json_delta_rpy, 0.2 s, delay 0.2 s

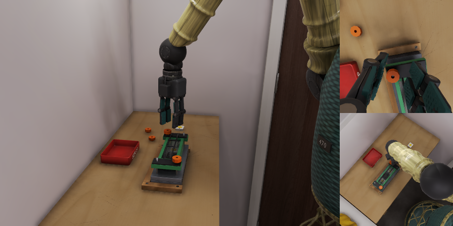R 573 -280 1003, 1 0 -100, -77 64 0, 39. Camera 631 663 1364, -5 -94 -34, -100 5 1

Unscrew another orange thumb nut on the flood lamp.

{"arm": {"position": {"x": 0.3, "y": 0.2, "z": -9.8}, "grip": 0.31}}
